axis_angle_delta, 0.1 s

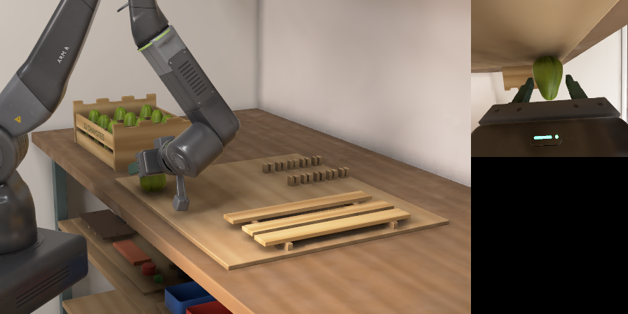R 322 -178 58, 58 73 -37, -78 62 -1, 65. Camera -1004 -939 505, 88 38 -27, 40 -92 1

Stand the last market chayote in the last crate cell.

position: 0.0 0.0 0.0; rotation: -0.74 0.67 0.01 1.1
